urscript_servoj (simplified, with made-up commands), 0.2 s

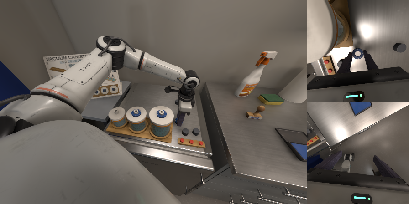R joints -22 132 35 107 -51 84 -138, 400 -300 245, 0 0 -100, -11 -99 0, 128. L joints 101 32 -117 89 -79 70 -6, 505 176 13, 0 0 -100, 85 52 0, 45. Torso joints 353. Base. Head 40 42. Camera 134 54 478, 57 48 -67, 64 -76 0
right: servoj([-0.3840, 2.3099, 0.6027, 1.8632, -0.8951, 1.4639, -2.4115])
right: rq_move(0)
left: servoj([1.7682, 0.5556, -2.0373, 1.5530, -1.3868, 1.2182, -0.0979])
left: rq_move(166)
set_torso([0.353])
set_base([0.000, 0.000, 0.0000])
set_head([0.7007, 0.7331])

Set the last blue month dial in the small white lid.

right: servoj([-0.3830, 2.3093, 0.6025, 1.8643, -0.8953, 1.4639, -2.4110])
left: servoj([1.8010, 0.5678, -2.0208, 1.5675, -1.3672, 1.2532, -0.0999])
left: rq_move(181)
set_base([0.000, 0.000, 0.0001])
set_head([0.6989, 0.7331])
